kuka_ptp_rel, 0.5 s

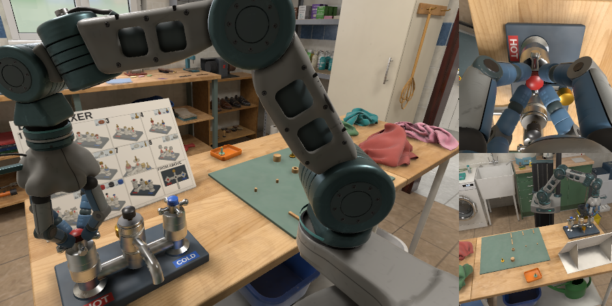R joints -16 -55 27 82 0 71 96, 359 456 160, 0 0 -100, 91 -42 0, 20, tips 0 -20 157, 19 0 157, 0 19 157, -20 0 157. Torso joints 572. Base. Camera -80 326 478, 87 -28 -41, -30 -95 2

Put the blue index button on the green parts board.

PTP_REL {A1 -2.67, A2 3.20, A3 -3.02, A4 -5.48, A5 0.20, A6 8.49, A7 -0.23}
GRIP(40.0)
SET_thumb({thumb_x 0.0, thumb_y -7.6, thumb_z 0.1})
SET_index({index_x 10.5, index_y 0.0, index_z 0.2})
SET_middle({middle_x 0.0, middle_y 9.6, middle_z 0.2})
SET_ring({ring_x -7.6, ring_y 0.0, ring_z 0.1})
